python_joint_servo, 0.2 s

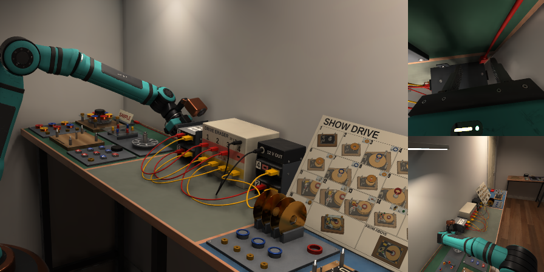R joints 25 14 100 -56 56 94, 705 -464 23, 1 -76 -65, 100 1 0, 63. Camera -761 -1619 576, 77 58 -27, 61 -79 3
arm.servo_j([0.430, 0.240, 1.753, -0.976, 0.973, 1.645])
arm.gripper.move(0.063)

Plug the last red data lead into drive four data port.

arm.servo_j([0.431, 0.244, 1.761, -0.982, 0.966, 1.656])
